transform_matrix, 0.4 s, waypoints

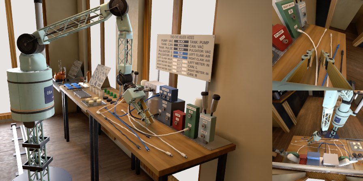R 862 -103 102, 56 -43 -71, -62 -79 -1, 28. Base. Camera 947 -1480 639, -12 96 -24, 99 13 2
matrix: 0.551 -0.616 0.564 0.862 -0.442 -0.788 -0.428 -0.103 0.708 -0.014 -0.706 0.102; gripper: 0.028
base: 0.000 0.000 0.000

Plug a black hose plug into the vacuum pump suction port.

matrix: 0.495 -0.715 0.494 0.855 -0.506 -0.699 -0.505 -0.096 0.706 0.001 -0.708 0.094
